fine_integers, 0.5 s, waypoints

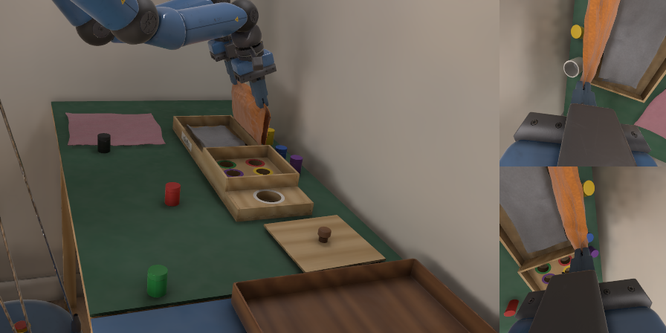R 682 94 155, 34 1 -94, 94 3 34, 3. L 677 293 159, 34 1 -94, -94 -2 -34, 3. Base. Camera 163 -1177 563, 34 85 -39, 94 -33 11
68215,9392,15541,20043,20706,3608,274,67678,29321,15856,-20559,20014,-3503,275,0,0,0

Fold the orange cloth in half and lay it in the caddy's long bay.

68353,9369,15100,20039,20712,3627,538,67746,29348,15411,-20547,20000,-3517,526,-1,-7,-3
